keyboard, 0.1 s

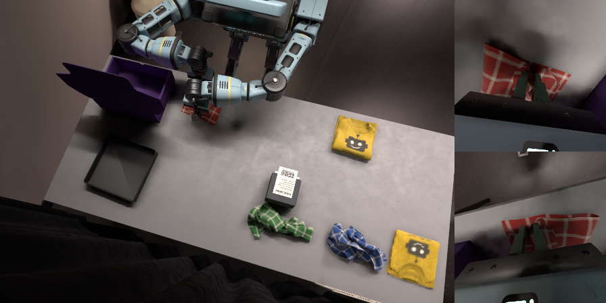R -166 1321 741, 1 100 -5, 96 -2 -28, 15. L -181 1322 612, -3 100 4, -96 -4 28, 15. Base. Camera 2142, -4 95 30, 100 4 0

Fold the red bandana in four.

R> a4 f1 w1 i1 L> a6 w2 j1
